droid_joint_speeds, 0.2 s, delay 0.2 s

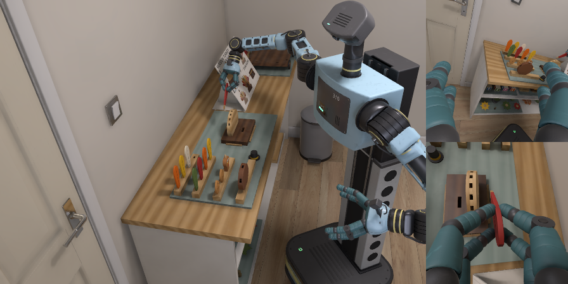R joints 87 113 -97 73 136 -79 -14, 298 -619 209, 48 45 -76, 78 -61 13, 1, tips 19 -8 130, 19 9 131, -19 8 131, -19 -9 130. L joints -34 35 64 117 126 -84 52, 340 394 322, 63 -74 -23, -66 -67 34, 112, tips 19 66 131, 19 -66 131, -19 -66 131, -19 66 131. Torso joints 714. Base. Camera 824 1017 1125, -20 -79 -58, -94 32 -10

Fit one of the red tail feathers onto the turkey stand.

[0.93, -0.21, -1.32, -0.79, 0.33, -0.39, -0.51, 1.00, 0.000, 0.000, 0.000, 0.000, 0.000, 0.000, 0.000, 0.000, 0.000, 0.000, 0.000, 0.000, 0.00, 0.00, 0.00, 0.00, 0.00, 0.00, 0.00, 0.00, 0.000, 0.000, 0.000, 0.000, 0.000, 0.000, 0.000, 0.000, 0.000, 0.000, 0.000, 0.000, -0.001, 0.000, 0.000, 0.00]
